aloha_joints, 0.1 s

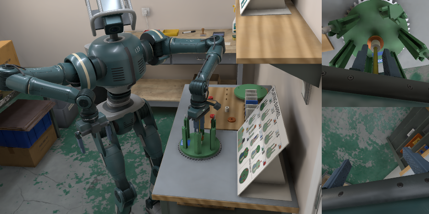R joints -23 112 17 134 -80 71 -130, 314 -309 170, 0 0 -100, 0 100 0, 110. L joints 96 32 -109 99 93 -74 80, 461 124 103, 0 0 -100, 25 -97 0, 32. Torso joints 445. Base. Camera 1310 -680 905, -71 50 -50, 62 78 -8
[1.675, 0.559, -1.894, 1.722, 1.616, -1.294, 1.392, 0.29, -0.408, 1.955, 0.299, 2.336, -1.401, 1.234, -2.270, 1.00, 0.445, 0.000, 0.000, 0.000]

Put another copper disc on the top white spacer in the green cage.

[1.698, 0.566, -1.876, 1.728, 1.638, -1.322, 1.387, 0.29, -0.407, 1.953, 0.298, 2.337, -1.402, 1.234, -2.270, 1.00, 0.445, 0.000, 0.000, 0.000]
